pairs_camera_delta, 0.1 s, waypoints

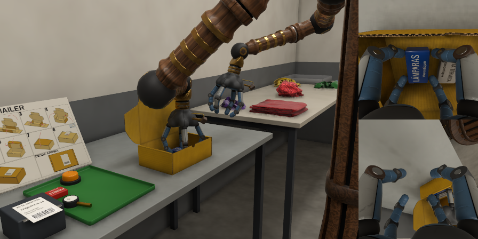R 202 -42 1521, -27 96 11, -54 -6 -84, 84, tips 0 -52 179, 52 0 179, 0 52 179, -52 0 179. L 17 128 1375, 2 97 23, 9 23 -97, 90, tips 0 55 179, 55 -1 179, 1 -55 179, -54 0 179. Base. Camera 1255, -2 -97 -23

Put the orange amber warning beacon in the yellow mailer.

R: position x=+0 y=+0 z=+0 rotation rx=+0.3 ry=+0.1 rz=-0.3 grip=+1 thumb thumb_x=+0 thumb_y=+0 thumb_z=+0 index index_x=+1 index_y=+0 index_z=+0 middle middle_x=+0 middle_y=+0 middle_z=+0 ring ring_x=+0 ring_y=+0 ring_z=+0 | L: position x=+1 y=-24 z=-7 grip=-1 thumb thumb_x=+0 thumb_y=-1 thumb_z=+1 index index_x=-1 index_y=+0 index_z=+0 middle middle_x=-1 middle_y=+1 middle_z=+0 ring ring_x=+0 ring_y=+0 ring_z=+0 | base forward=+0 left=+0 turn_left=+0.0
